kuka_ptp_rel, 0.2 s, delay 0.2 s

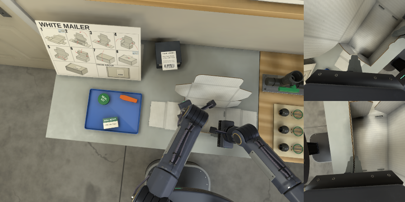R joints -10 31 9 99 -13 53 -63, 458 -69 56, 1 24 -97, 100 -1 0, 3. L joints -31 35 -12 81 -17 64 -34, 533 74 119, 16 0 -99, -86 -49 -13, 0. Torso joints 413. Base. Camera 427 214 1078, 15 1 -99, 9 -100 0

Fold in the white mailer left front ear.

R: GRIP(0.1)
L: PTP_REL {A1 2.32, A2 0.99, A3 2.23, A4 -1.13, A5 -1.58, A6 0.02, A7 -10.11}
L: GRIP(28.0)
